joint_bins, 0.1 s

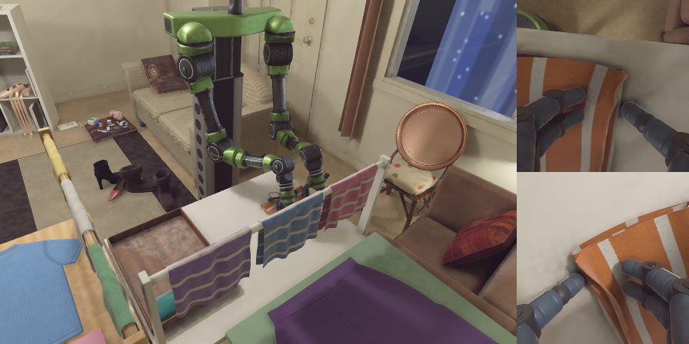R joints -17 15 93 -18 -77 -147, 583 -81 21, -8 3 -100, -95 28 9, 36, tips 0 -27 146, 12 26 147, -12 26 147. L joints -19 15 93 -12 -75 -162, 580 89 21, -9 0 -100, 100 0 -9, 36, tips 0 27 146, 12 -26 147, -12 -25 147. Torso joints 551. Base. Camera 1311 -816 1004, -63 50 -59, 60 80 5

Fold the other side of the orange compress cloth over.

128 128 127 128 128 128 74 128 128 128 128 128 128 128 128 128 128 128 127 128 129 128 73 128 128 128 128 128 128 128 128 128 128 128 128 128
